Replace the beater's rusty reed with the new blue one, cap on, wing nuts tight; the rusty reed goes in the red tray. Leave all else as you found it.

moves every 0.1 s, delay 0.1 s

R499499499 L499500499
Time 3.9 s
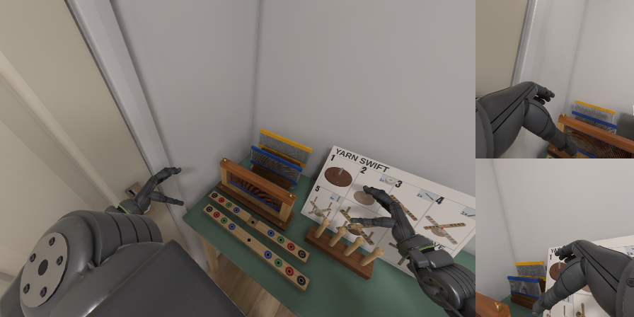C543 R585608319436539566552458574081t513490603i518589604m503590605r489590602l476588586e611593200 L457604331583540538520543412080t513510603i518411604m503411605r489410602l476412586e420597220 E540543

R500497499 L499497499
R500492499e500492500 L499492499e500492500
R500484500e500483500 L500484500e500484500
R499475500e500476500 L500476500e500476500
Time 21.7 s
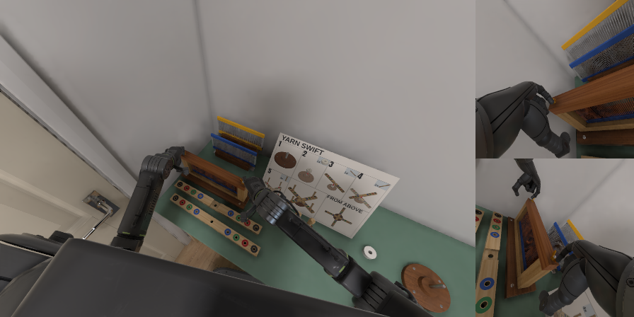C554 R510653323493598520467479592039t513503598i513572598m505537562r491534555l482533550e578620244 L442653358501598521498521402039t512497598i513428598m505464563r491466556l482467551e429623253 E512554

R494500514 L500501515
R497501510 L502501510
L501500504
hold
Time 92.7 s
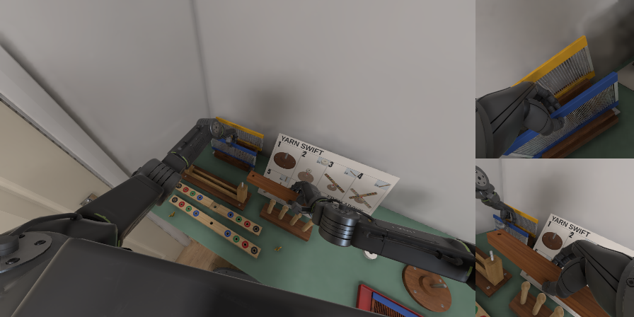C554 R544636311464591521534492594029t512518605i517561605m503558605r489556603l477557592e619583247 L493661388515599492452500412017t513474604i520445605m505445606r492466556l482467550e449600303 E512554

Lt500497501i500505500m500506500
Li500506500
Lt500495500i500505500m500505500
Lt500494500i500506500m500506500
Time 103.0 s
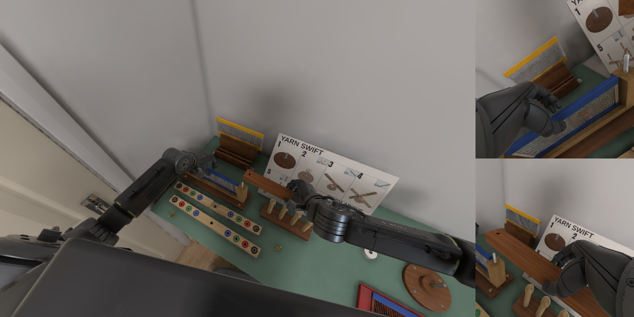C554 R540636314464591521534492594029t512518605i518561605m504559605r489556602l477557592e617585250 L472658350517598494453503412022t512478605i520444606m506443605r492466555l482467550e414613270 E512554

R448505527e458522544 L477485480505487499500
R445505528e453520544 L472495476507484499500
R444505529 L471507474508482500500
R444504529500499500500 L472515474508481501500
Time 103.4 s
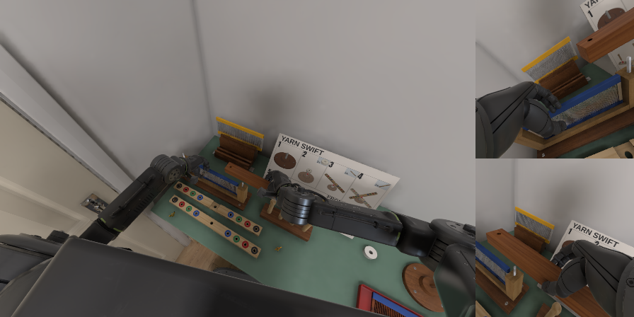C554 R520639325464591520533493594029t513518605i518561605m504558605r489555602l477557592e599595267 L464654343517598505470511405022t512478605i520444606m506443605r492466555l482467550e409613255 E512554

R445504529e446512534 L472520475507480502500
R446504529e445507531 L472522475506480503500
R446505530e444504528 L471524475504479504500
R446505529501499500500e443502524 L471525474502479504500
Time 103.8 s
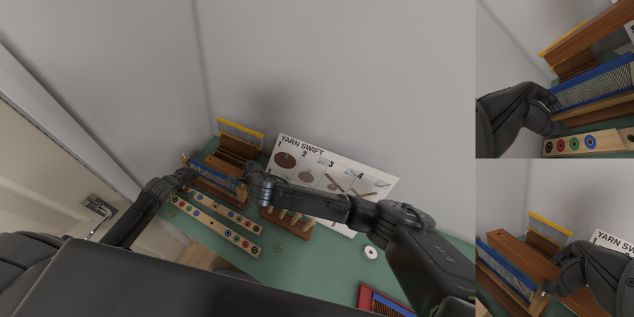C554 R500641336464591519532493594029t513518605i518561605m504558605r489555602l477557592e580598278 L453662335512598516493517402022t512478605i520444606m506443605r492466555l482467550e414617237 E512554

R448505528e443500520 L471525474500479504500
R452505525e446498516 L471524474499479504500
R459506522 L472524475498479504500
R466506518500500500500 L473524476496479504500e525503481
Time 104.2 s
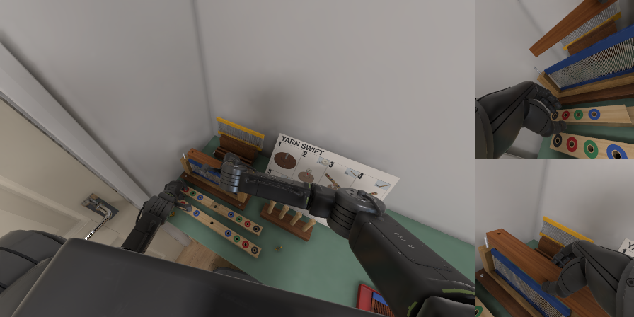C554 R483644345464591519531493595029t513518605i518561605m504558605r489555602l477557592e561598285 L443670327504598518517517403022t512478605i520444606m506443605r492466555l482467550e426619224 E512554

R472506515 L475522478492480503500e513501490
R478505512 L475521480490481501500e501500498
R484505508 L476520481489483500500e497500502
R491503505501500500500 L479517483490485499500e498500502
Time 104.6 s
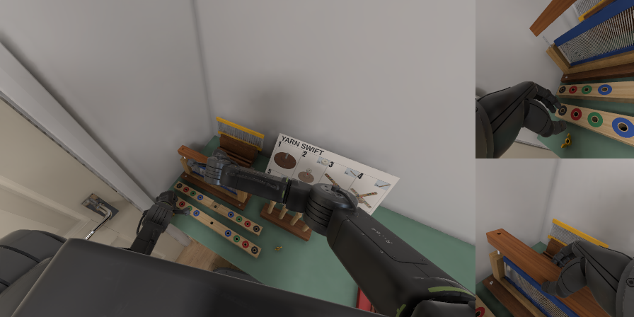C554 R474646350464591518531493595029t513518605i518561605m504558605r489555602l477557592e550596286 L433678319500600508539507408022t512478605i520444606m506443605r492466555l482467550e428619222 E512554

L484512487492489499500
L491507491495492500500
L496503495
R501499499
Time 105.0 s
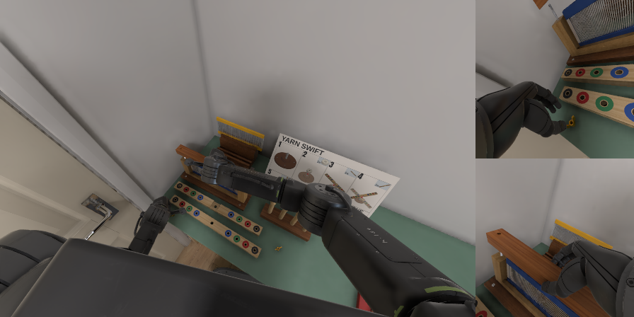C554 R473647351464591519531493595029t513518605i518561605m504558605r489555602l477557592e548596286 L429682316500600501548500412022t512478605i520444606m506443605r492466555l482467550e428619222 E512554

hold
hold
hold
hold
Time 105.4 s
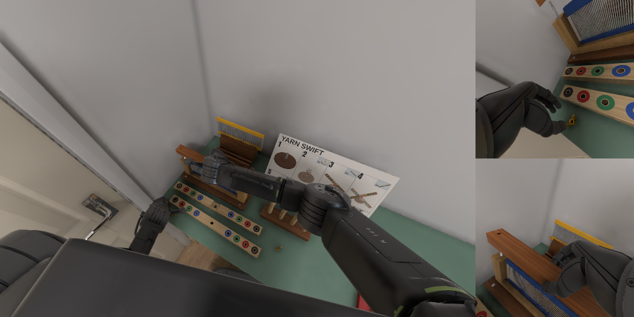C554 R473647351464591519531493595029t513518605i518561605m504558605r489555602l477557592e548596286 L429682315500600500549500413022t512478605i520444606m506443605r492466555l482467550e429619222 E512554

hold
R502498498 L502499499
R502498498
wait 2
Rt501524493i499490498r501497499
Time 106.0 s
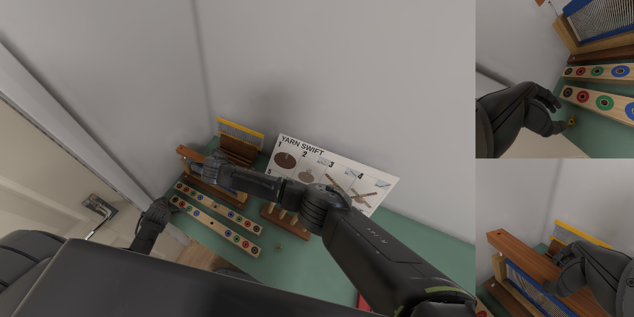C554 R473646351464591519531493595029t513518605i518561605m504558605r489555602l477557592e548596286 L429682316500600500549500413022t512478605i520444606m506443605r492466555l482467550e429619222 E512554

hold
hold
R501499499499500500500
R501500499497500501500
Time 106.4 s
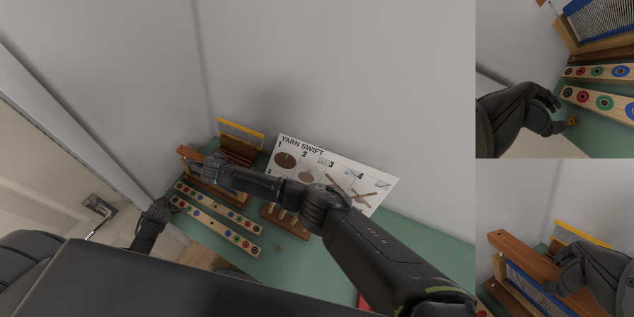C554 R473646351464591519531493595029t513518605i517561605m504558605r490556602l477557592e548596286 L429682316500600500549500413022t512478605i520444606m506443605r492466555l482467550e429619222 E512554

R501502499
R501504499
R501505499
R501505499
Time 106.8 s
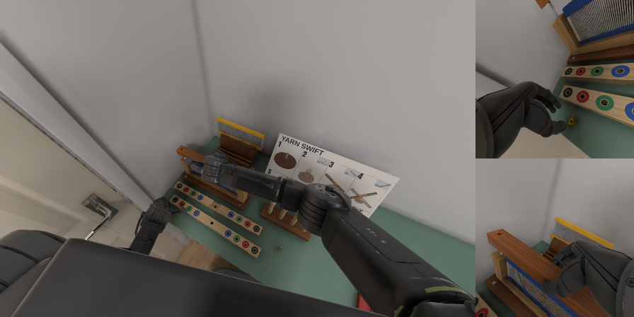C554 R473648351463592516531495595029t513518605i517561605m504558605r490556602l477557592e548596286 L429682316500600500549500413022t512478605i520444606m506443605r492466555l482467550e429619222 E512554

R501505499
R501506499
R501506498
R501506498
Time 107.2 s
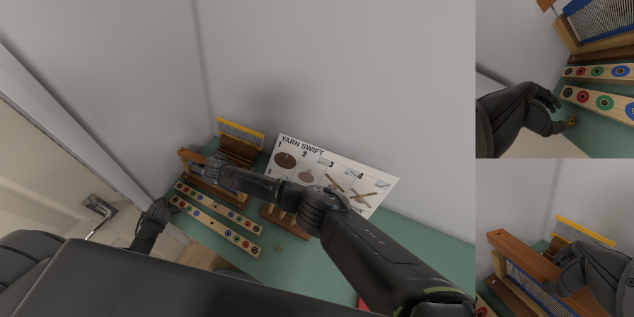C554 R473650351463592516531495595029t513518605i517561605m504558605r490556602l477557592e547597285 L429682316500600500549500413022t512478605i520444606m506443605r492466555l482467550e429619222 E512554

R501505499
R501505499
R500505499
R501506498
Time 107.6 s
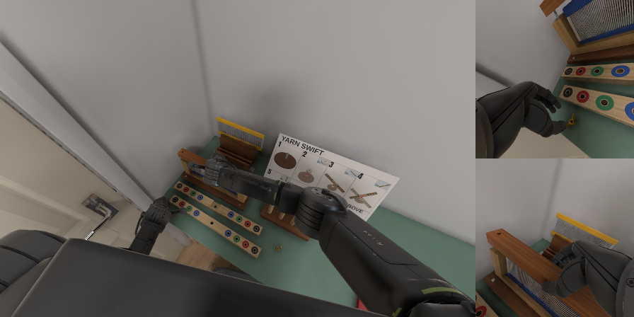C554 R473653351463592517531495595029t513518605i517561605m504558605r490556602l477557592e546598284 L429682316500600500549500413022t512478605i520444606m506443605r492466555l482467550e429619222 E512554

R501506498
R501506499
R501506499
R501506499
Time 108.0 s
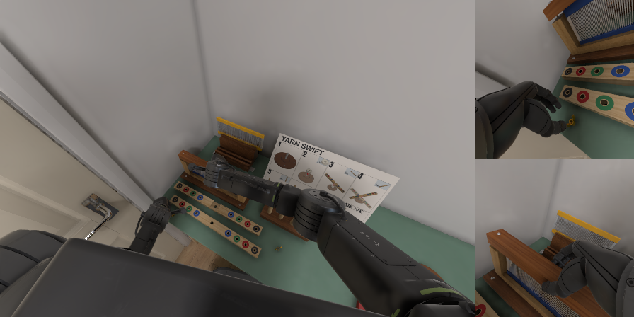C554 R473655351463592517531495595029t513518605i517561605m504558605r490556602l477557592e546599283 L429682316500600500549500413022t512478605i520444606m506443605r492466555l482467550e429619222 E512554

R501505499
R501505499
hold
R501502498
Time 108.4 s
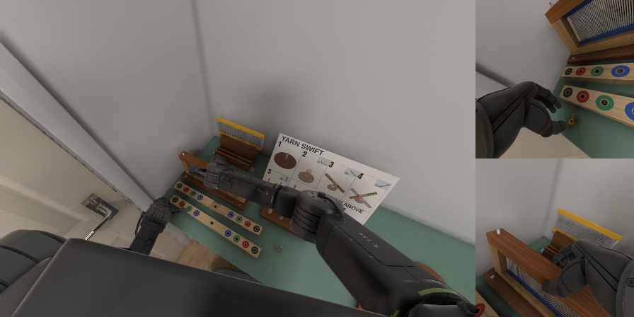C554 R473657351463592517531495595029t513518605i517561605m504558605r490556602l477557592e545599283 L429682316500600500549500413022t512478605i520444606m506443605r492466555l482467550e429619222 E512554

hold
hold
R501499499
hold
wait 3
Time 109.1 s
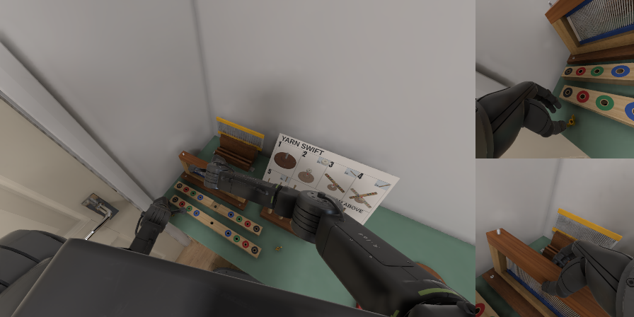C554 R473657351463592517531495595030t513517605i517561605m504559605r490556602l477557592e545599283 L429682316500600500549500413022t512478605i520444606m506443605r492466555l482467550e429619222 E512554

hold
Rt500512497i500495499m500496499r500499500
Rt499500500i500499500m500499500r500499500
Rt500499500i500501500m500501500r500501500l500501500
Rt500499500i500502500m500502500r500502500l500502500
Rt500499500i500502500m500503500r500503500l500503500
Rt500498500i500503500m500503500r500503500l500504500
Rt500492499i500508500m500508500r500511500l501510500
Rt500494500i500506500
Rt500497500i500502500m499505500l500507500
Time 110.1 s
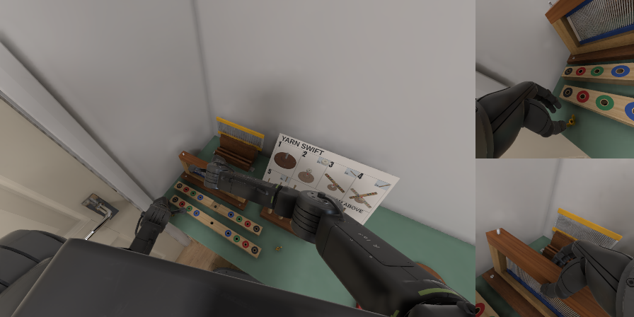C554 R473657351463592517531495595040t513513605i518566605m504564606r490562602l477563592e545599283 L429682316500600500549500413022t512478605i520444606m506443605r492466555l482467550e429619222 E512554

Rl499504500
R501496499
R501489499l500501500
R502481496
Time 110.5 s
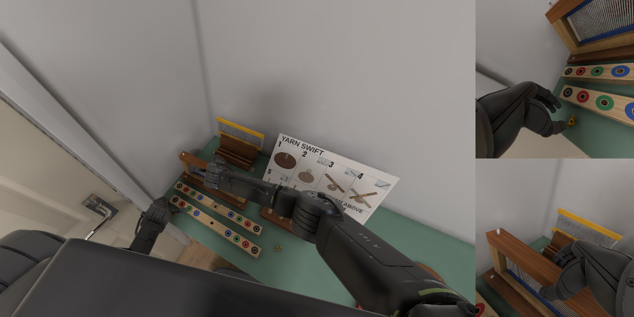C554 R473657351463592517531495595047t513509605i518569605m503569606r490569602l477571592e545599283 L429682316500600500549500413022t512478605i520444606m506443605r492466555l482467550e429619222 E512554

R504474491
R506472485
R509474478
R508481479
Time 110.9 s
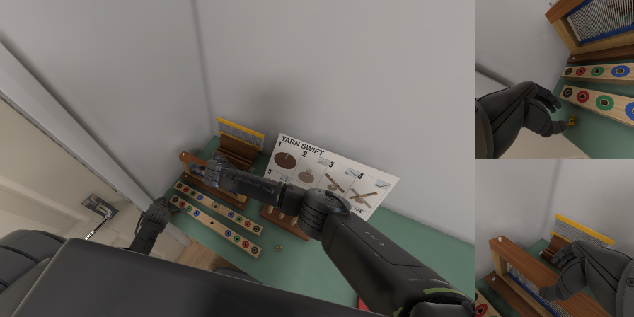C554 R474649349463592517531495595047t513510605i518568605m503569606r490569602l477571592e549599284 L429682316500600500549500413022t512478605i520444606m506443605r492466555l482467550e429619222 E512554

R506490485
hold
hold
hold
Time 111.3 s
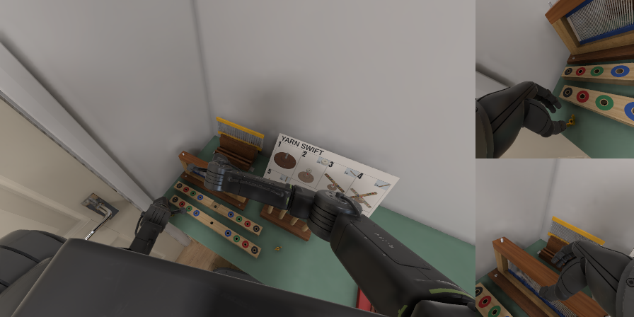C554 R476645344463591517531495595047t513510605i518568605m503569606r490569602l477571592e554600283 L429682316500600500549500413022t512478605i520444606m506443605r492466555l482467550e428619222 E512554

hold
Lt500501500i499498500m500501500
Lt500508501i499490501m499507495
Lt500519501i497479501m499516481
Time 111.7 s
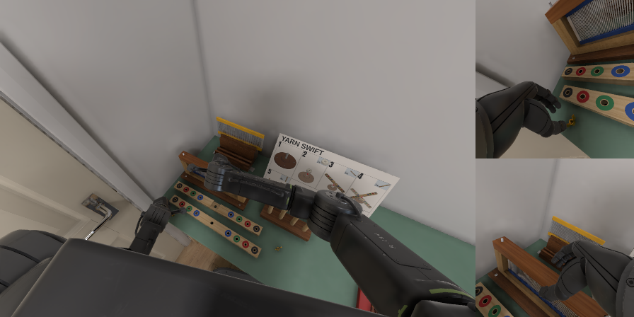C554 R476645344463592517531495595047t513510605i518568605m503569606r490569602l477571592e554600283 L429682316500600500549500413023t512479605i520442606m506444605r492466555l482467550e429619222 E512554

Lt500527499i496473498m499517469
Lt500524498i495479497m499511467
Li496488497m501504478
Li497496499
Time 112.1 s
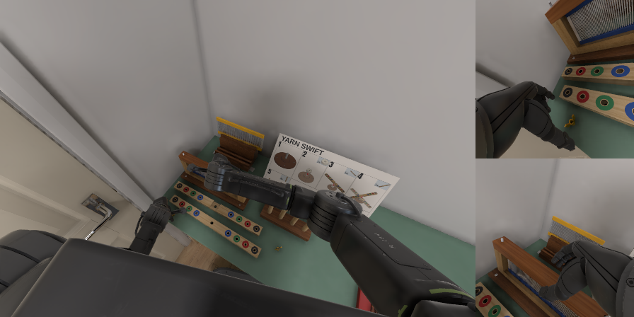C554 R476645344463592517531495595047t513510605i518568605m503569606r490569602l477571592e554600283 L429682316500600500549500413058t512508604i515411604m505463566r492466555l482467550e429619222 E512554

Lm501500496
hold
Lt500501500
Ri500501500m500499499
Rt500496500i499506501m500490496r500495499l500499500
Rt499488500i497514500m501475483r500480491l502485499
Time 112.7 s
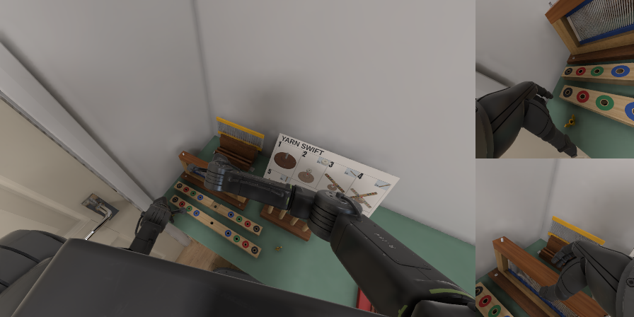C554 R476645344463592517531495595046t513510605i518569605m503569605r490569602l477571592e554600283 L429682316500600500549500413061t512511603i513411604m506463562r492466555l482467550e429619222 E512554

Rt500483499i496517499m502471467r501466471l505468487
Rt500485498i496513497m501481465r502473459l505466470
Ri498507498m501493479r501487469l502481464
Rt500496499m500498493l501495474
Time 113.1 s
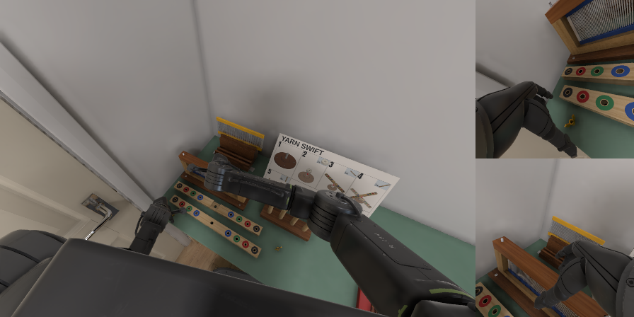C554 R476645344463592517531495595056t513494604i514586605m505538573r491535573l481538577e554600283 L429682316500600500549500413061t512511603i513411604m506463562r492466555l482467550e429619222 E512554

Rm500500496l500500490
Rr500500498l501500498
Rl500500498
Rr501500498
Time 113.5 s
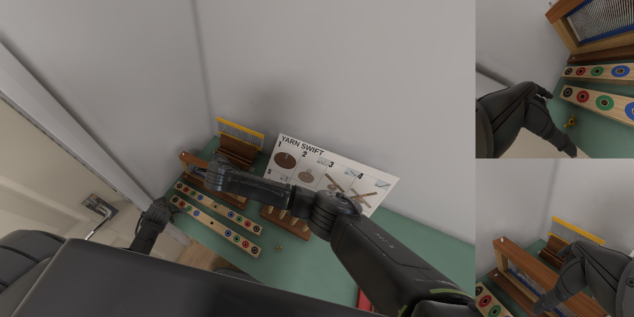C554 R476645344463592517531495595061t513489603i513589604m505537563r491533558l482533552e554600283 L429682316500600500549500413061t512511603i513411604m506463562r492466555l482467550e429619222 E512554

hold
Rt500506502i500494502r500501498l500500499 Lt500497501i499501500
R505500495501499499500t500510499i500488497e506498502 L501495499t500492501i499507501
R511501489501497498500t500513494i500484490 L501491499501500501500t501489498i500511496
R523503478503493496500t500512488i500487486 L501495498t500489492i500515489
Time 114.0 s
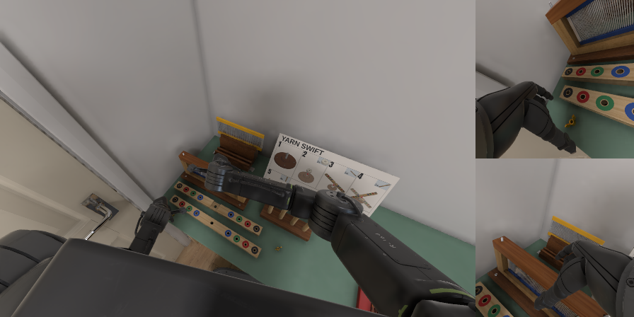C554 R477645342464592517530494595043t512500603i513575601m505537563r492534556l482533550e557599283 L429681316500600500549500413048t513503604i512419604m506463562r492466555l482467550e429619222 E512554

R533504467504489494500t500510488i500491490 L502503498t500489487i500512487
R542503458505487492500t501511492i501490496e554501487 L502515498500500500500t500490489i501510491
R547502454505486492500t501511497i501489500e558497484 L502524499t500489493i501510497e499502509
R548501453504485492500t501509499i501489501e559493482 L501524499499500499500t501490498i501510500
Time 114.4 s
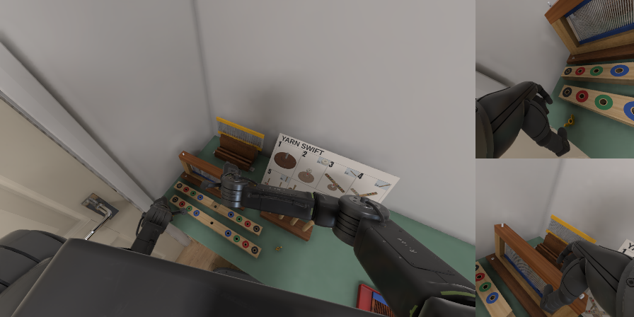C554 R488646332469593518518488598025t513513591i513563591m505537563r492534556l482533550e568601281 L429683315499600501549501413029t513490592i513434591m506463562r492466555l482467550e429619222 E512554

R548502453503485492500t501510499i501495500e557491479 L500517499t501489499i501508500
R546508454502485491500t500502500i500499499e553489476 L500508499t501491500i501505500
R544515456501485492500t500500499i501496498m500500499r500500498l501500499e548489474 L500503499t500499500i500501499
R541526459500484492500t500496500i500498500m501500500r500500499l501500500e541491473 Lt500501499i501505498m500500499r500500499l500500499
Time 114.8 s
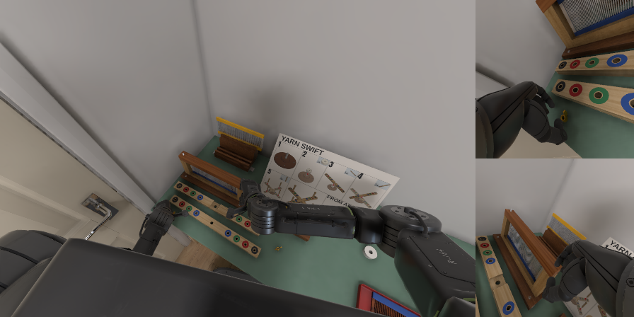C554 R507649314476596516496482598013t514521591i515556591m505537562r492534555l482533550e592597271 L429690315500600500549500413012t514478591i514443591m506463562r492466555l482467550e429620225 E512554

R539535462500484492500t501503500m501500500e535493473 Lt500502500i500502500m499500500r500500501l501500500
R537541464499485492500m500500501r500500501e529494474 Lt501497500l501500500
R536544464498485491500e524495476 Lt500497499i500502500r500499500
R536545465496485491500t500504498i501495498m499500499r500500499l500500499e520494479 Lt500499500i500500501r500499500
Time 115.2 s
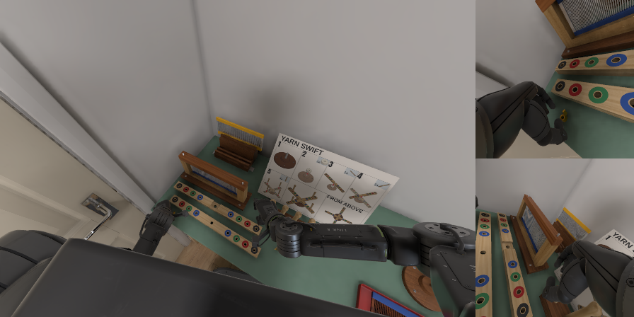C554 R520662302483598512477484596010t515523591i515555592m505537563r492534556l483533550e603595262 L429690316500600500549500413010t514477590i515446591m505463562r492466556l483467550e428620225 E512554

R535544465495484490500t499500500i500501500m499500500r500501500l499500500e516494483 Lt500499500i500501500r500500499
R535544465494484490500t499500500i500501500m500500501r500500501l499500500e513494487 Li500499500r500501500
R534543466494485490500t500499501m500500501r500500501l500500501e509497490
R530540471495487491500l501500500
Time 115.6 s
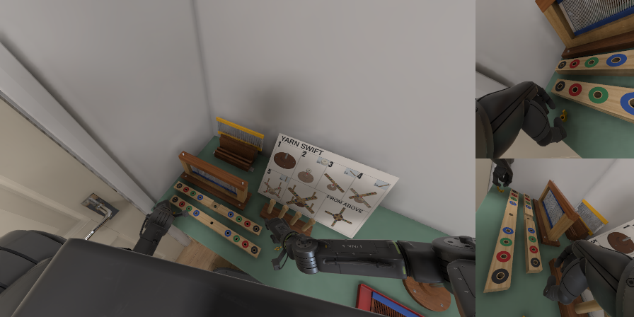C554 R533678290493600504457494590009t514524590i515554591m505537563r492534556l482533550e608594257 L429690316500600500549500413009t514476590i515445591m505463562r492467555l483467550e428620225 E512554

R524535477496490493500
R514526485498493495500
R507516491
R502508496
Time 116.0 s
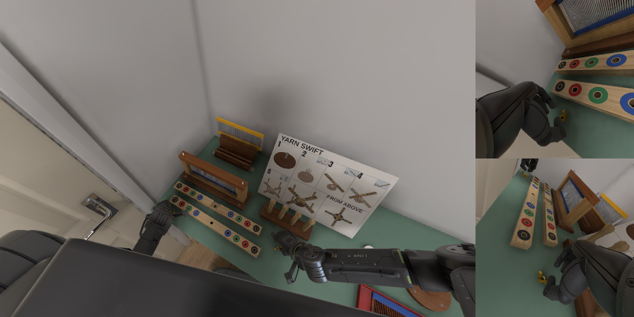C554 R540688284499600500448499586009t514524591i515554591m505536563r492534556l482533550e608595255 L429689316500600500549500413009t514476590i515445591m505463562r492467555l483467550e428620225 E512554

hold
hold
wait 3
R498500500 L499500499
hold
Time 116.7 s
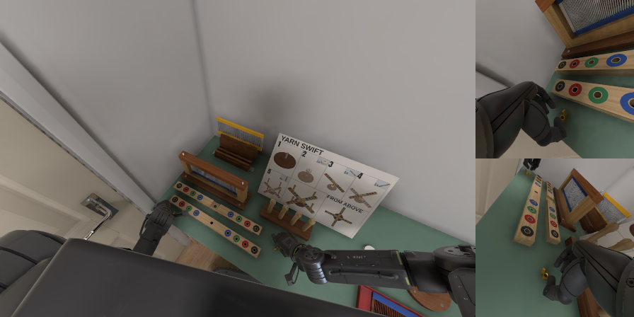C554 R540689283500600500448500585009t514524591i515554591m505536563r492534556l482533550e608595254 L429689316500600500549500413009t514476590i515445591m505463562r492467555l483467550e428620225 E512554

hold
hold
R499505498 L500505499
R499510498499500500500 L500510498
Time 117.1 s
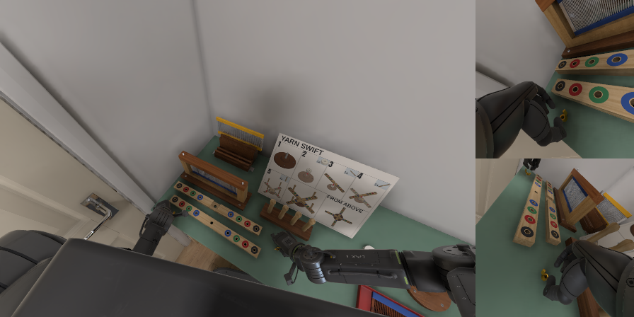C554 R540689284500600500448500585009t514524591i515554591m505536563r492534556l482533550e608596255 L429690316500600500549500413009t514476590i515445591m505463562r492467555l483467550e428620225 E512554

R499514498 L500514498
R499514499 L499514498
R499511500 L499510499
R499507499 L500506500
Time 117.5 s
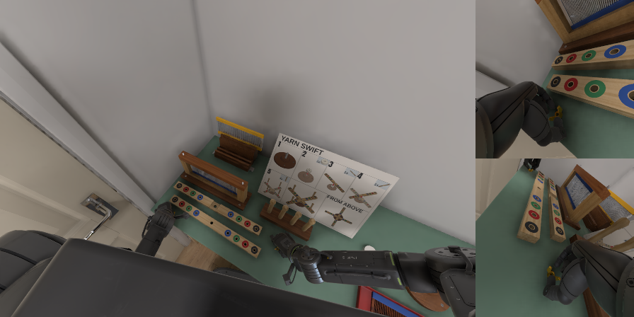C554 R539694283500600499448501585009t514524591i515554591m505536563r492534556l482533550e606598254 L429694315500600500549500413009t514476590i515445591m505463562r492467555l483467550e430621226 E512554

R500503499 L500503500
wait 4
R499500499 Li499500501
hold
hold
R501500499
